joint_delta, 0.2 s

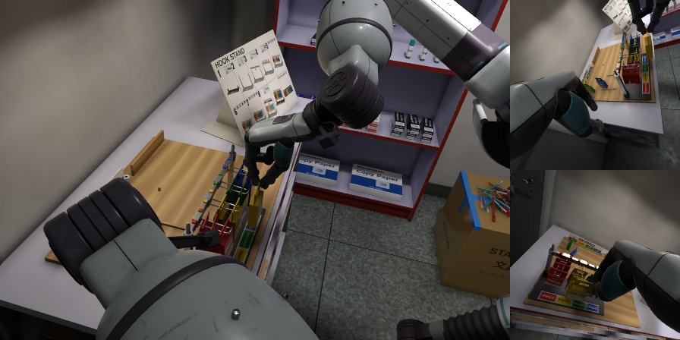R joints 146 27 -108 130 65 -85 117, 596 31 250, 9 4 -99, 98 -18 9, 0, tips 21 50 153, 25 67 154, 9 55 79. L joints 134 69 -101 103 112 -59 -26, 711 332 252, 0 0 -100, -57 82 0, 11, tips 21 -36 153, 23 -81 155, 9 -54 93. Torso joints 420. Base. Camera 482 660 756, 16 -78 -60, -96 -26 8

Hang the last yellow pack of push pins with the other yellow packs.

R468491468498447511529500t501508497i501492497m500499500 L500501500501500500500501t500500500i500500500m500500500 B500500500
